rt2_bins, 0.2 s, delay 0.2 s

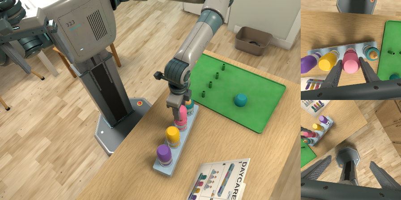R 338 -217 545, 0 0 -100, -50 -87 -1, 128. L 579 88 183, 0 0 -100, -43 90 0, 55. Base. Camera 946 -227 998, -51 26 -82, 63 76 -14

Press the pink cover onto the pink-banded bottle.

0 128 128 128 128 128 128 0 128 128 124 128 128 128 148 128 128 128
